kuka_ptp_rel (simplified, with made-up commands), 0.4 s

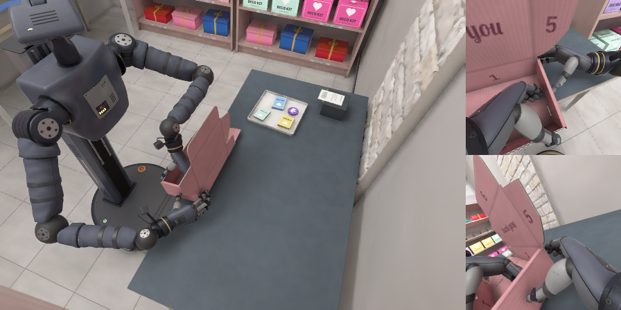R joints 17 41 -26 90 128 -45 -21, 521 -134 65, -14 94 -32, 93 24 29, 92, tips 16 -9 123, 21 98 126, 4 99 125, -13 100 122, -28 98 106. L joints 69 20 -91 112 42 -64 108, 429 -108 44, -23 -51 -83, -97 7 23, 88, tips 19 6 124, 21 -97 125, 4 -96 125, -12 -96 122, -27 -97 106. Torso joints 641. Base. Camera 834 -561 987, -21 57 -80, 93 36 1

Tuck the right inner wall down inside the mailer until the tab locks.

R: PTP_REL {A1 4.55, A2 6.69, A3 -6.82, A4 3.90, A5 -2.70, A6 3.10, A7 20.50}
R: GRIP(87.1)
R: SET_thumb({thumb_x 0.5, thumb_y 2.2, thumb_z 0.5})
R: SET_index({index_x 0.0, index_y 1.0, index_z -1.1})
L: PTP_REL {A1 0.21, A2 0.08, A3 -0.33, A4 0.15, A5 -0.19, A6 0.33, A7 0.26}
L: GRIP(73.5)
L: SET_thumb({thumb_x -3.2, thumb_y -3.3, thumb_z 0.3})
